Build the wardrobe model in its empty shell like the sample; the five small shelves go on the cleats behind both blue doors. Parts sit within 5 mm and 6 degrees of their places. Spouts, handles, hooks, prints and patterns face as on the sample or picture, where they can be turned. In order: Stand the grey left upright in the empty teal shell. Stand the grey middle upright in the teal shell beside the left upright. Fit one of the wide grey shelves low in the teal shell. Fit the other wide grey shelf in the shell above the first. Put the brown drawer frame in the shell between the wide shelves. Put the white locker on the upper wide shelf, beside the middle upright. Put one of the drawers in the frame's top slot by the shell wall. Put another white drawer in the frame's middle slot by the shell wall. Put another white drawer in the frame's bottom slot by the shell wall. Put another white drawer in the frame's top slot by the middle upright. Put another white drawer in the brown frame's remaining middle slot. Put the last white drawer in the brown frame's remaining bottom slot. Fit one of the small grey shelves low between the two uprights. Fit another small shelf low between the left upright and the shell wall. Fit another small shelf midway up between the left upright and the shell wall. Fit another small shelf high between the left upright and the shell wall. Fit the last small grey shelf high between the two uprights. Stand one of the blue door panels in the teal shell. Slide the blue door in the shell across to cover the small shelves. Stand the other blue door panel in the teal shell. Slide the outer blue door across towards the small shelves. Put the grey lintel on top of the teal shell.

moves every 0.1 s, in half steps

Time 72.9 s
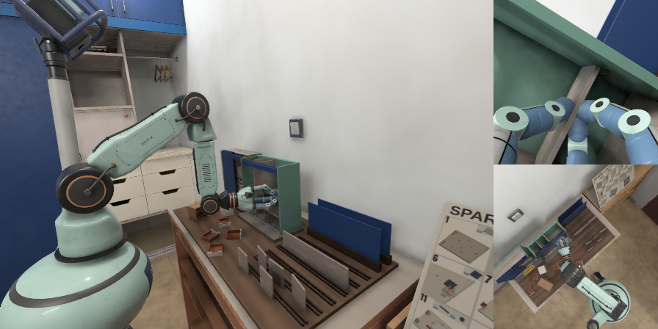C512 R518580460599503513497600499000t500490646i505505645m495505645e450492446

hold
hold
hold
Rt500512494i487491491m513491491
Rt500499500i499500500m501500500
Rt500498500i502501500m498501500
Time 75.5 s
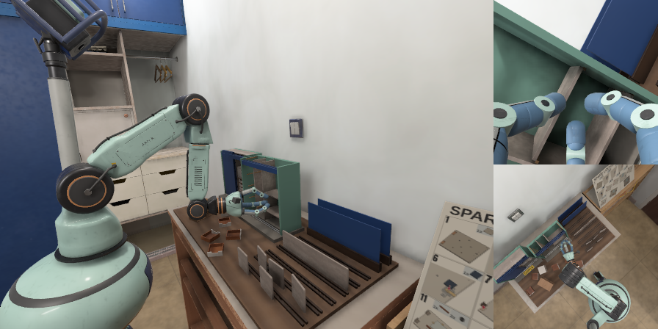C512 R506581452599503513497600499020t500481647i515509647m484509646e449493447

R456500474
R474500485
hold
R500502500
hold
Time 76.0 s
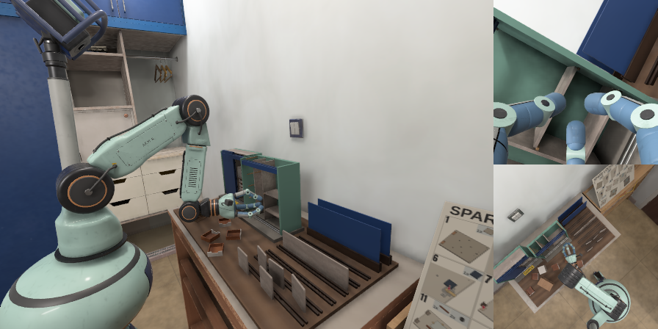C512 R501581450599503513497600499020t500481647i515509647m484509646e449494449

R500500500
hold
B498502500
B492507500
B483513500
B474520500
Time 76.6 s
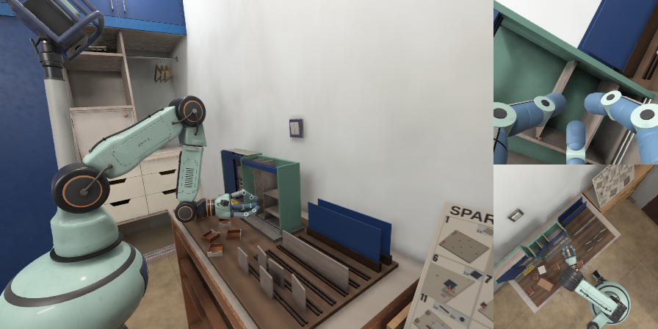C512 R496582450599503513497600499020t500481647i515509647m484509646e444494449

B466526500
B461530500
B458532500
B457534500
B457534500
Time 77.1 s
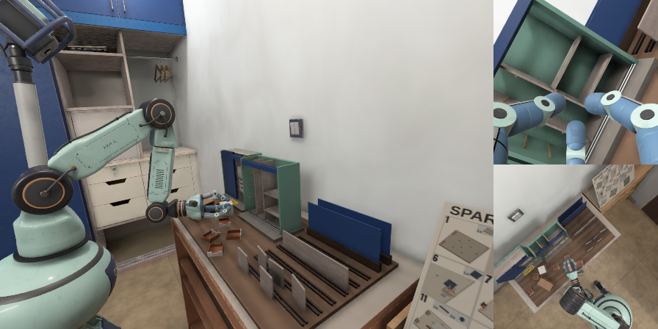C512 R468581454599503513497600499020t500481647i515509647m484509646e418494452

B460531500
B465527499
B471523499
B479517500
B488509501
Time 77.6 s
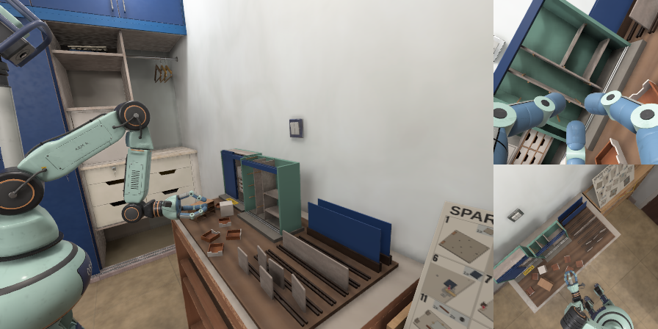C512 R447581456599503513497600499020t500481647i515509647m484509646e396494455

hold
hold
hold
hold
hold
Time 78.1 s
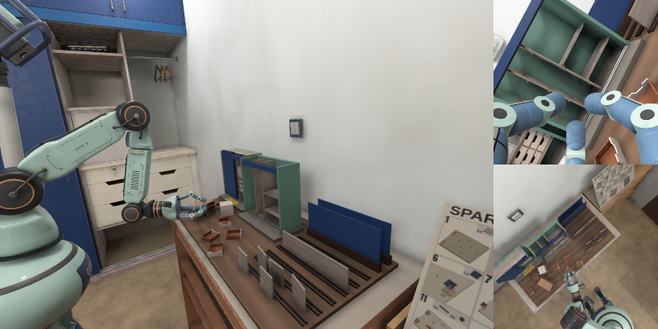C512 R447581456599503513497600499020t500481647i515509647m484509646e395494455

hold
hold
hold
hold
R498500513505506513500
R499502525510512529500
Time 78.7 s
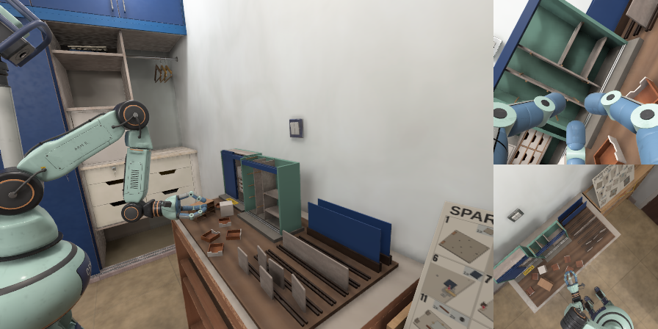C512 R447582457599507511493600500020t500481647i515509647m484509646e393491455

R497502537515516542500
R497504546517520552500
R495502548520522557500
R495504548520522557500
R497504547520520557500
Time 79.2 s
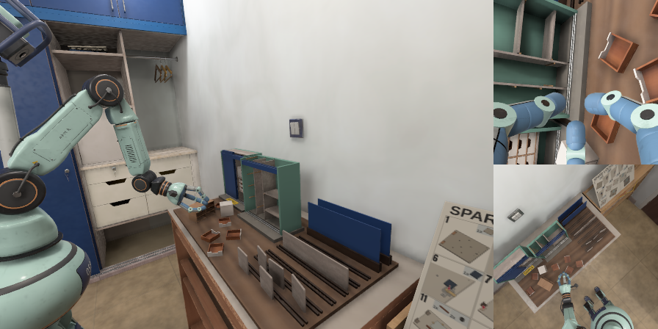C512 R446584468587549498453586521020t500481647i515509647m484509646e376471449

R497506546518520558500
R498504543517518554500
R500504539518516547500
R501504535516514542500
R500504531513514536500
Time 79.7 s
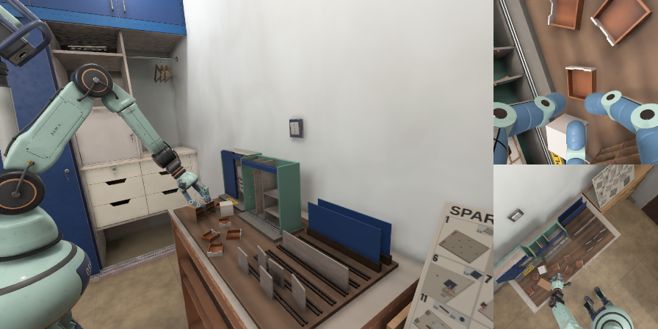C512 R445586479556583497426552542020t500481647i515509647m484509646e374465443

R499506527511512535500
R499506527511512535500
R500506529512514538500
R498508531515516542500
R499510537518518547500
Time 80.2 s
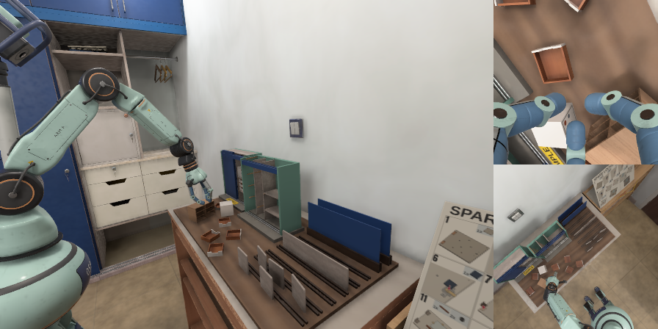C512 R444588487525597502420520557020t500481647i515509647m484509646e380470443

R500510543518518551500
R498512543519518553500
R498518541518518551500
R498524529513514536500
R499526515508508521500
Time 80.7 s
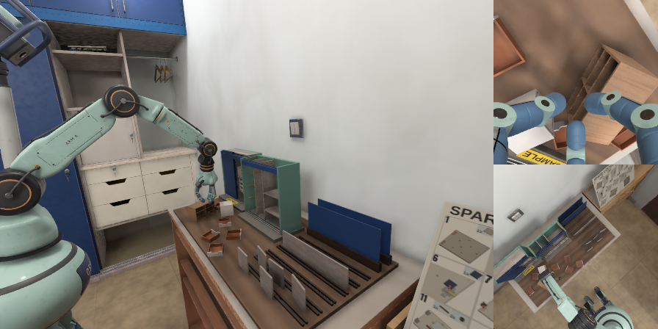C512 R443592498485597517431477569020t500481647i515509647m484509646e394483445

R499518504
hold
hold
hold
Rt500511500i511507500m488507500
Ri517510503m482510503
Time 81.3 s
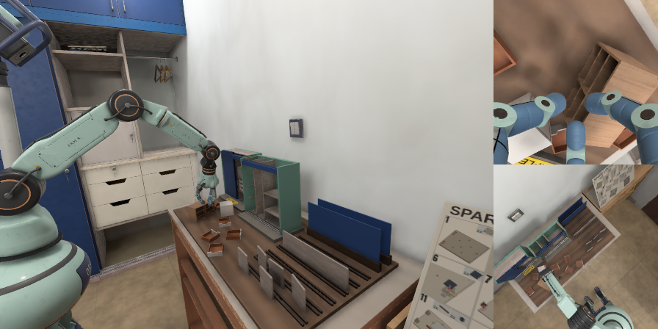C512 R443594499481596519433474569022t500483647i517510647m483510646e396486446

Ri521512505m479512505
Ri522512503m479512503
Ri522512501m478513501
Ri522513498m478513498
Ri522513497m478513497
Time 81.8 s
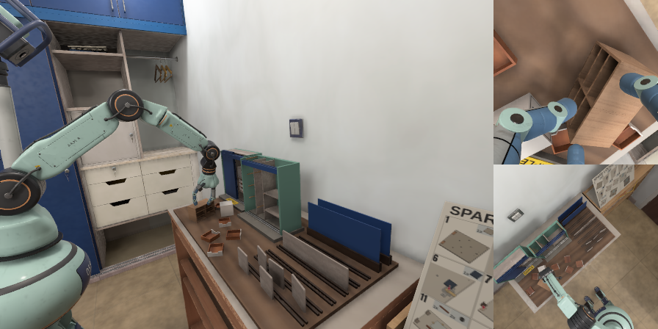C512 R443594499481596519433474569064t500492647i549528651m451529650e396486446

Ri520512496m481511496
Ri515509496m485508496
Ri512507496m488506496
Ri510506497m491505497
Rm493504498
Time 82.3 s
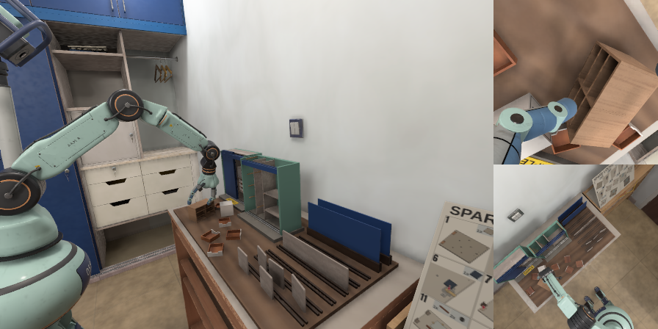C512 R443594499481596519433474569100t500492647i572542645m428541645e396486446

R500502500
R500512498i501500499
R500524498
R500528498
R500528500
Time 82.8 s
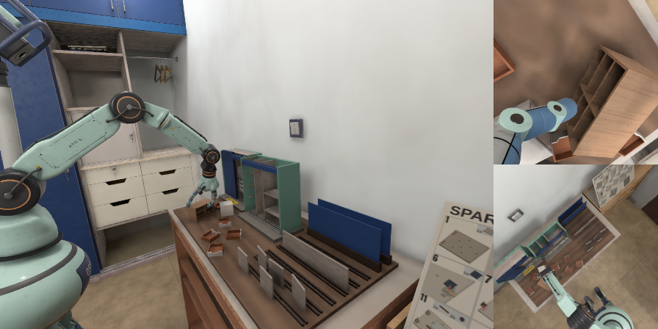C512 R443598498481596519433474569106t500492647i576544644m423544644e397488447

R500522500
R500518500
hold
hold
R500500500
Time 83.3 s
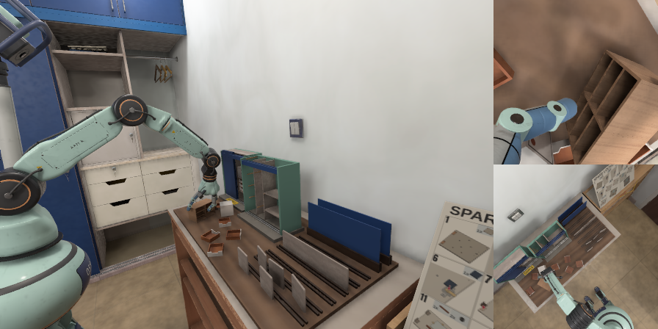C512 R443602499481596519433474569106t500492647i576544644m423544644e398490447

hold
Ri493496503m506497502
Ri489494504m508496503
Ri478488508m522488508
Ri478487506m522487507
Ri478487504m522487505
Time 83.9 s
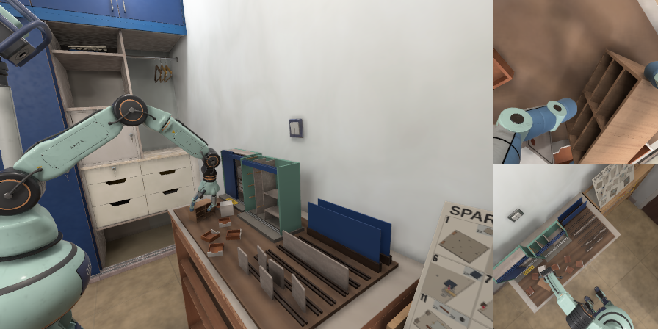C512 R443602499481596519433474569087t500492647i564535649m435536649e398490447

Ri477489503m523488504
Ri477492503m524492504
Ri478495503m523494504
Rm523495504
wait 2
R500496498
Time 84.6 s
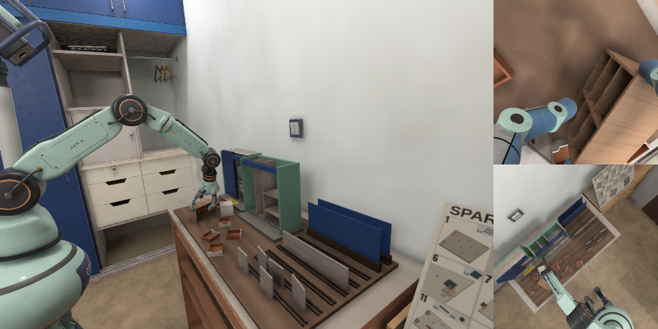C512 R443601499481596519433473569084t500492647i563531649m435532650e398489447

R500486498
R502468498500502500500
R501454496500504500500
R500452482502512500500
R500460467502524500500
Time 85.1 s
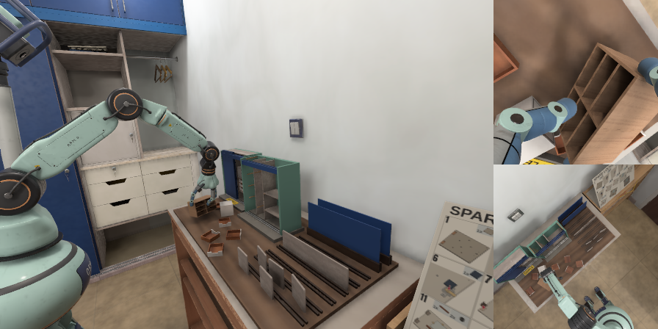C512 R443593497483596520436474572083t500492647i563530649m436531650e395483444

R501470455504534501500
R502478447506540501500
R505484444506544501500
R508488447504544499500
R512488449504544499500
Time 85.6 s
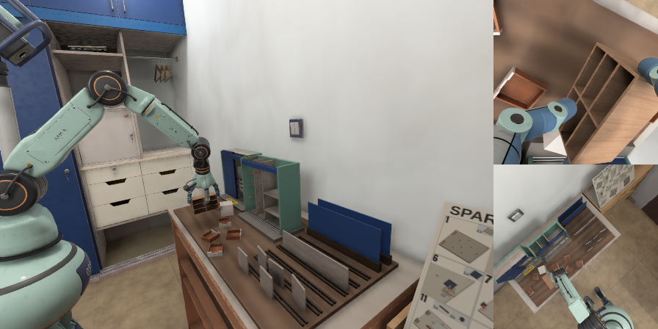C512 R444588484492595529466470589083t500492647i563530649m436531650e390473434

R514490450506544501500
R516492450506544501500
R519494453504542499500
R522494457504542499500
R524496458506542499500
